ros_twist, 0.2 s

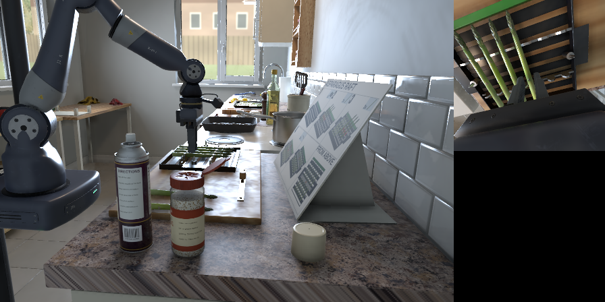R 457 163 56, 1 -1 -100, 0 -100 1, 22. Base. Camera 653 -812 285, -9 97 -23, 100 10 1

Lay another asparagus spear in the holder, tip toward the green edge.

twist: {linear: {x: -0.006, y: -0.132, z: 0.087}, angular: {x: 0.00, y: 0.00, z: -0.04}}
gripper: {position: 0.022}
cmd_vel: {linear: {x: 0.000, y: 0.000}, angular: {z: 0.00}}
